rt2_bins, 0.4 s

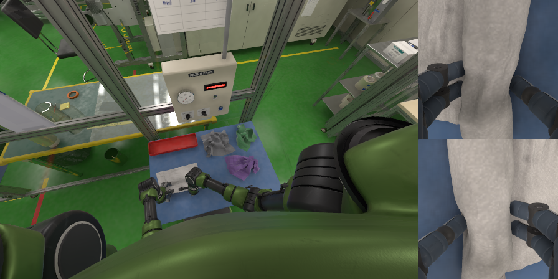R 298 71 829, 32 23 -92, 94 0 33, 41, tips 0 -30 145, 12 29 147, -12 29 147. L 298 209 828, 31 -23 -92, -95 0 -32, 41, tips 0 30 146, 12 -29 147, -12 -29 147. Base. Camera 93 -14 1823, 45 -11 -88, -23 -97 0

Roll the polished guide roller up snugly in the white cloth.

0 128 128 128 126 129 128 205 128 136 126 128 122 127 128 122 127 128 128 127 128 128 128 204 128 120 126 128 134 127 128 134 127 128 128 128
